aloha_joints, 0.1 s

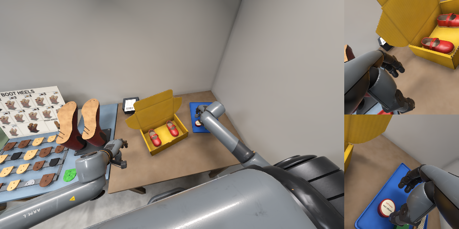R joints -7 34 -13 111 11 -63 36, 514 -341 91, 0 0 -100, 98 -22 0, 57, tips 17 10 124, 27 83 124, 6 83 125, -16 83 121. L joints 23 77 -74 141 1 -59 82, 391 155 138, 0 1 -100, -98 21 0, 62, tips 17 -8 123, 27 -86 124, 6 -86 125, -16 -87 121. Torso joints 746. Base. Head -17 52. Camera 122 -23 714, 59 -18 -78, -30 -95 0
[0.395, 1.344, -1.284, 2.455, 0.019, -1.034, 1.432, 0.64, 0.017, -0.008, 0.123, 0.027, -0.086, 0.124, 0.006, -0.086, 0.125, -0.016, -0.087, 0.121, -0.119, 0.593, -0.218, 1.930, 0.184, -1.101, 0.633, 0.59, 0.017, 0.010, 0.124, 0.027, 0.083, 0.124, 0.006, 0.083, 0.125, -0.016, 0.083, 0.121, 0.746, 0.000, 0.000, 0.000, -0.301, 0.902]

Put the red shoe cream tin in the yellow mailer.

[0.395, 1.343, -1.284, 2.455, 0.019, -1.035, 1.432, 0.64, 0.017, -0.008, 0.123, 0.027, -0.086, 0.124, 0.006, -0.086, 0.125, -0.016, -0.087, 0.121, -0.116, 0.565, -0.244, 1.847, 0.152, -1.028, 0.634, 0.67, 0.017, 0.007, 0.124, 0.027, 0.087, 0.124, 0.006, 0.087, 0.125, -0.016, 0.087, 0.121, 0.746, 0.000, 0.000, 0.000, -0.298, 0.900]
